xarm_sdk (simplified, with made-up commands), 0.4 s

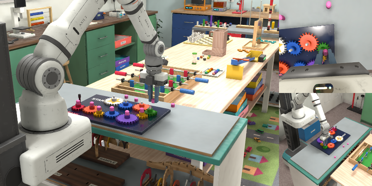R 581 -119 95, 1 0 -100, 0 -100 0, 17. Base. Camera -703 -770 637, 82 46 -34, 49 -87 0
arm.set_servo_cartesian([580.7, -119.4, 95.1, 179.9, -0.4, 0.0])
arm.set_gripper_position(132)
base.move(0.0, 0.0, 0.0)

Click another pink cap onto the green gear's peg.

arm.set_servo_cartesian([571.5, -107.8, 86.3, 180.1, -0.3, 0.0])
arm.set_gripper_position(0)
base.move(0.1, 0.0, 0.0)
